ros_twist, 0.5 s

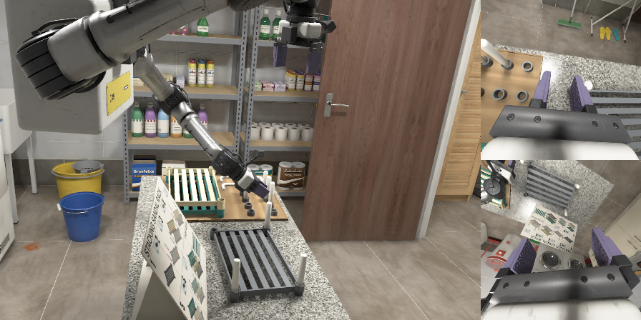R 511 76 1436, 1 2 -100, 69 -72 -1, 94. L 485 382 952, 80 10 -59, 13 -99 1, 34. Base. Camera 364 -1010 1567, 2 94 -34, 100 0 7

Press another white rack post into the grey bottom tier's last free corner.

right_twist: {linear: {x: 0.000, y: 0.000, z: 0.000}, angular: {x: 0.00, y: 0.00, z: 0.00}}
right_gripper: {position: 0.094}
left_twist: {linear: {x: 0.025, y: 0.220, z: -0.043}, angular: {x: 0.01, y: 0.01, z: 0.66}}
left_gripper: {position: 0.034}
cmd_vel: {linear: {x: 0.000, y: 0.000}, angular: {z: 0.000}}
